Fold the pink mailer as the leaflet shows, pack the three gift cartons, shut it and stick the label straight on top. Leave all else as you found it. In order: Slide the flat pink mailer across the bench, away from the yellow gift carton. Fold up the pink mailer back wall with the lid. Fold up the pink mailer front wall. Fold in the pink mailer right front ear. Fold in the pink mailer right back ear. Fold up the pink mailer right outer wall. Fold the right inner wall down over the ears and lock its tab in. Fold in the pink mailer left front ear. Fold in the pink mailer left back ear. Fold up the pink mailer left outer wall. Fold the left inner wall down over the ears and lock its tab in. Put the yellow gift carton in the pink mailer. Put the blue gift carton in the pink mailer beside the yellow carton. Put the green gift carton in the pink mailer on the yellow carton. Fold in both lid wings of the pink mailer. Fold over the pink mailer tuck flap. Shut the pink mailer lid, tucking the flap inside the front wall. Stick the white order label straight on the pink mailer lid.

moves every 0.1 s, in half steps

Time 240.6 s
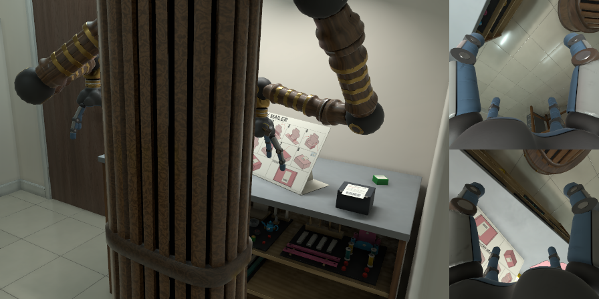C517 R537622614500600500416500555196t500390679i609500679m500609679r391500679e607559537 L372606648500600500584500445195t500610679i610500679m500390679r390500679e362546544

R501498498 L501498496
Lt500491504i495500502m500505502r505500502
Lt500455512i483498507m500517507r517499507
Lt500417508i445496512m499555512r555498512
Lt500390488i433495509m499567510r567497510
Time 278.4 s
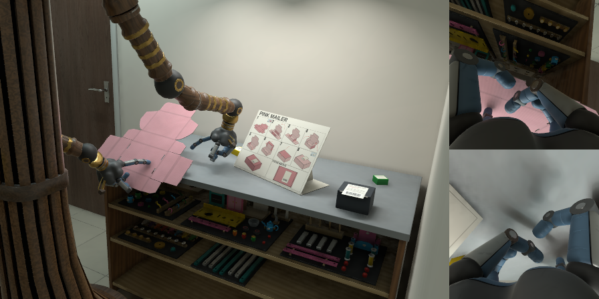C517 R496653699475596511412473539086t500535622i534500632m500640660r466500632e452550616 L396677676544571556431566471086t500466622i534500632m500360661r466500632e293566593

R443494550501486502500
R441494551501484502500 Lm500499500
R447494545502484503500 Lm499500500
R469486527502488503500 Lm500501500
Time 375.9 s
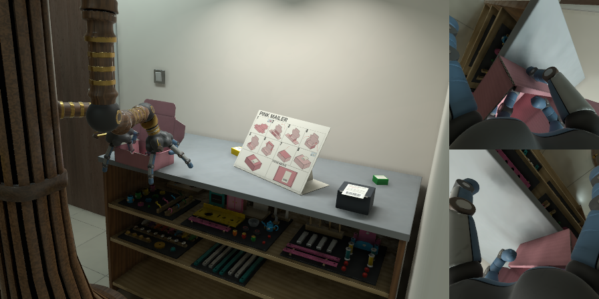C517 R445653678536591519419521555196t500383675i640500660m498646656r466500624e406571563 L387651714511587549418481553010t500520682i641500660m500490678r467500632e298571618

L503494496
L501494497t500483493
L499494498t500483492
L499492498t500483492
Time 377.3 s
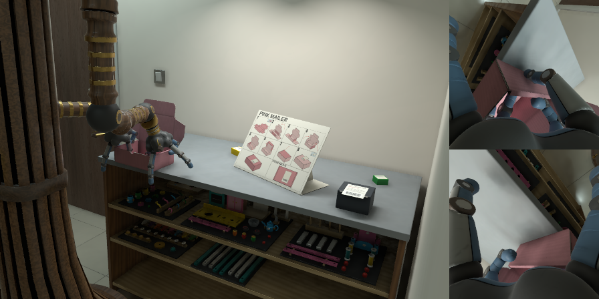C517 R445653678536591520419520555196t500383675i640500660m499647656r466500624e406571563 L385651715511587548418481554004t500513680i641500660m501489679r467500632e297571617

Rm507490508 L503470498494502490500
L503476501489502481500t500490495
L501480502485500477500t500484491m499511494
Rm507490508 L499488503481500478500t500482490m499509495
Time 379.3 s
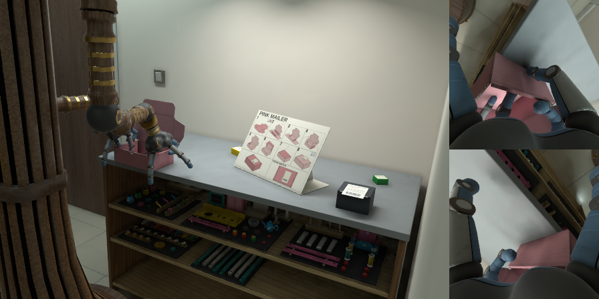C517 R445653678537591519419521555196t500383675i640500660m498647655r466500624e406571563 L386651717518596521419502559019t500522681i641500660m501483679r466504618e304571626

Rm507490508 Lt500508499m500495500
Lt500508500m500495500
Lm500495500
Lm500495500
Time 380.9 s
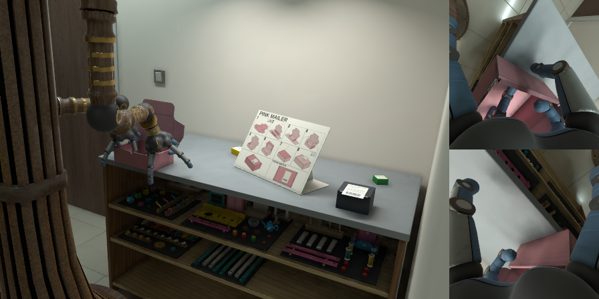C517 R445653678537591519419521555196t500383675i640500660m498647655r466500624e406572563 L386653715498595532421479557042t500532681i641500660m499471675r465503624e308571629

L495514503500500516500m503496503
Rm507490508 L493510499m505493504
Rm507490508 L488498500m506490504
L487484501497500502500m507488504
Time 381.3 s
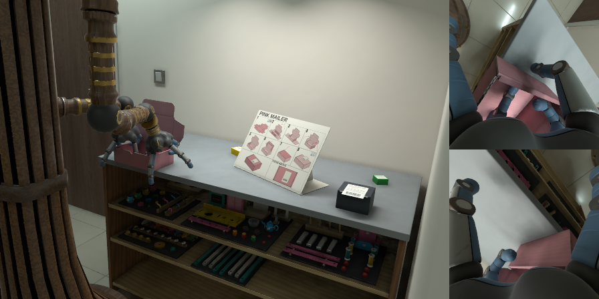C517 R445653678536591519419521555196t500383675i640500660m498648655r466500624e406571563 L386653716492594532422474557042t500532681i641500660m501471675r466502626e310571630

L489478497495498496500m508488504
L494478494492496491500t500499499m500496503
Rm507490508 L495486491488494482500m496502501
L497492490486492478500t500499499m494506500
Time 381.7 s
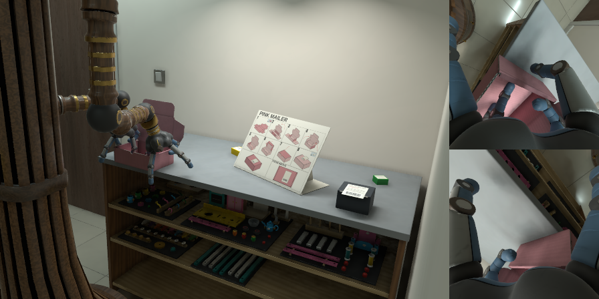C517 R445653678537591519419521555196t500383675i640500660m499647655r466500624e406571563 L385649715499597526419484556050t500532680i641500660m505462679r466502626e307571628

L496498493491494484500t500499499m496506499
Lt500499499m497504500
Lt500499499
L500500500
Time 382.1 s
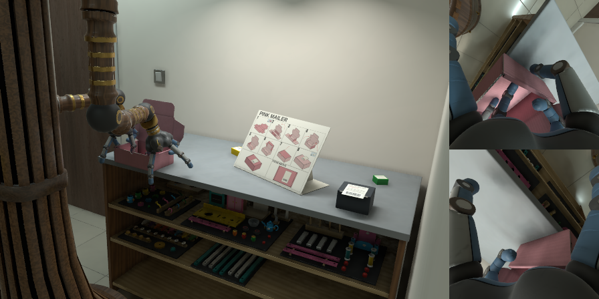C517 R445653678537591519419521555196t500383675i640500660m499647655r466500624e406571563 L385648714505597522417492555043t500530679i641500660m500467679r466502626e306571627

L499500498
R500520491488500486500 L499504494500498500500
R505518493491500491500 L498506492500496500500
R513514507491498491500m507490508 L504504503500496500500
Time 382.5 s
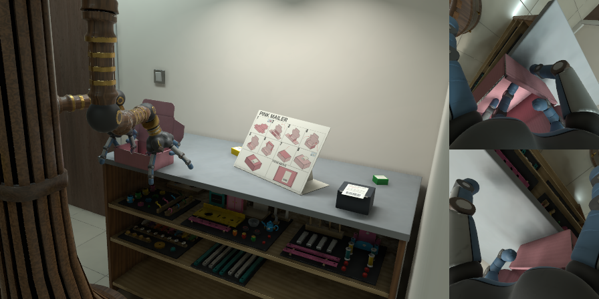C517 R446653679534592520419519555196t500383675i640500660m501647655r466500624e406571563 L385649713504597522416492553043t500530679i641500660m500468679r466502626e305572627

R518512520m506490508 L512500516
R522512527490498487500m502490508 L514500524500498500500
R524514530m494490508 L514500524
R524514530 L515500526500498500500
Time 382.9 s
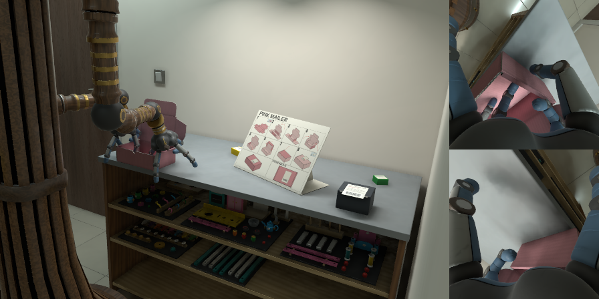C517 R450653685533592520416519552196t500383675i640500660m504647655r466500624e408571569 L388649718504597522415492552043t500530679i641500660m500468679r466502626e309571631

R524514530492504486500m493490508 L514500524
R521512529m493490508 L514500524500498500500
R521512529492504486500m493490508 L514500524
R522512531492502486500m494490508 L514500524500498500500
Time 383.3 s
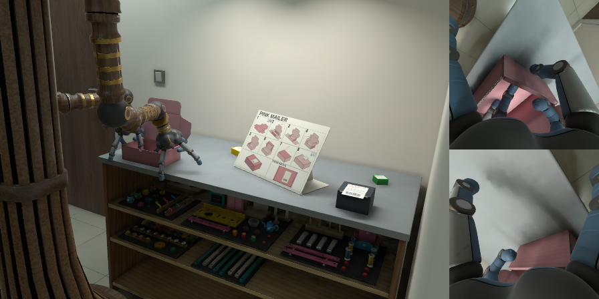C517 R454653692534592521416520550196t500383675i640500660m497647655r466500624e410571576 L391649724504597522414492551043t500530679i641500660m500468679r466502626e314571636

R519508526m497490508 L512496521
R507492505m502490508 L504478507
R495470482m507490508 L496456493
R483446470495504491500m507491507 L489440481
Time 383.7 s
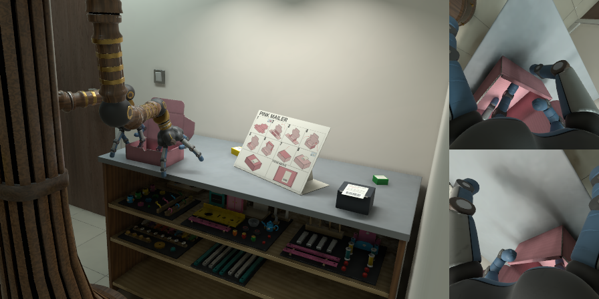C517 R455649693537591518417523551196t500383675i640500660m499639662r466500624e411571578 L392643725504597522414492550043t500530679i641500660m500468679r466502626e315570637

R481426470m507496502 L486428476
R480416472498502497500m501500499 L485424474500498500500
R480416472501506502500m499503497 L483424478499494498500
R479424471507520512500m497504497 L471434482497482495500
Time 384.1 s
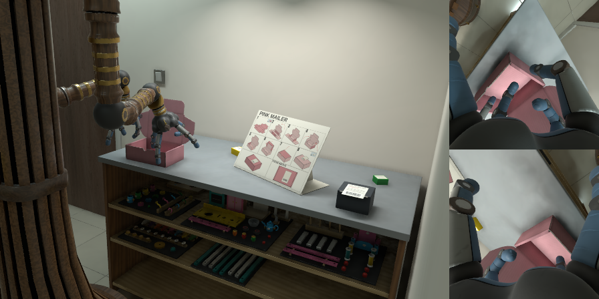C517 R451631686536591518419522554196t500383675i640500660m502638662r466500624e409571572 L388626720504597522412493547043t500530679i641500660m500468679r466502626e311571633

R477436467511532524500 L460446486496468489500
R476446470514540529500 L455462489496460484500
R473456469512542530500 L453474490495456482500
R473458469510542531500 L451478491495454482500
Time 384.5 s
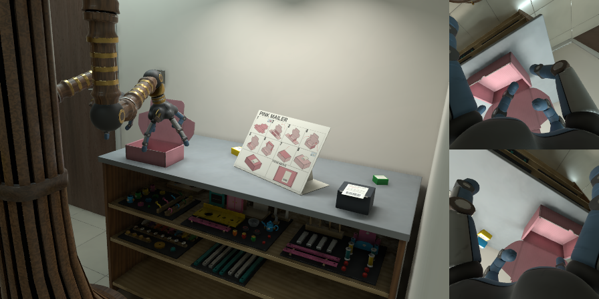C517 R445620680522596519437499577196t500383675i640500660m500640661r466500624e407571567 L378618718510597521402506518043t500530679i641500660m500468679r466502626e305571627

R478462473509540529500 L455478493495458482500
R486478483506526519500 L472488495497474490500
R496492493 L492496498
hold
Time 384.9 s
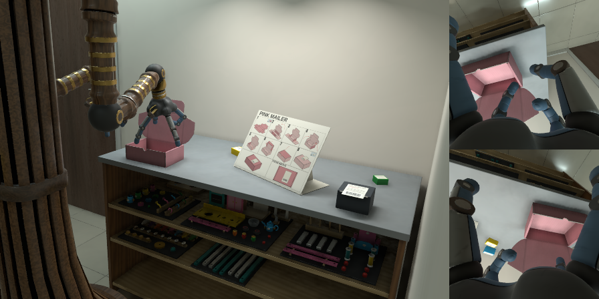C517 R442616677514597520450490586196t500383675i640500660m500640661r466500624e407571565 L374615717513597521401513501043t500530679i641500660m500468679r466502626e302571623

hold
Li499500500r500500501
Lt500511504i495500503m500489503r497500514
Lt500533507i486500510m500464507r478500541
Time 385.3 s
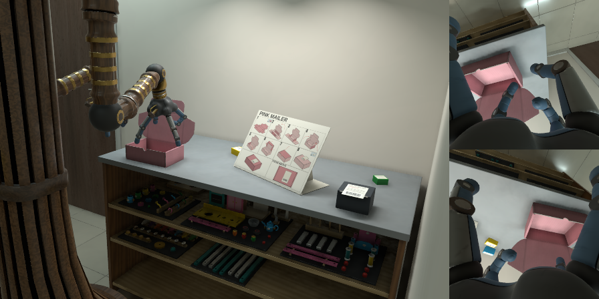C517 R442616677514597520450490586196t500383675i640500660m500640661r466500624e407571565 L374616717512597521401512502053t500536681i638500662m500463681r465502634e302571623

Lt500554506i477500515m500447505r445499551
Lt500564497i474500515m500444499r432498537
R499500498 Lt500546494i481500510m500452493r449498515
Lt500527493
